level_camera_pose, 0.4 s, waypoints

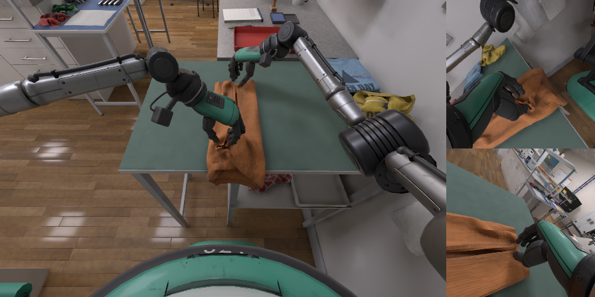R 55 396 560, -16 98 11, -82 -19 54, 17, tips 15 31 125, 21 63 126, 4 64 125, -13 64 122, -28 65 109. L 1 372 277, 3 100 0, -100 3 8, 23, tips 15 -28 124, 21 -66 125, 4 -66 125, -12 -63 121, -28 -65 109. Base. Head 0 52. Camera 1340, 0 83 56, 100 0 0
R514599390484598511418481554017t500500500i500500500m500500500r500500500l500500500 L500593319503600500400503508023t500500500i500500500m500500500r500500500l500500500 B500500500 E500500

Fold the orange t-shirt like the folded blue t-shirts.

R518592387485598512422481559036t500488500i500511500m500510500r500511500l500511500 L495587331509600502402509482039t500510500i500491500m500491500r500487501l500487500
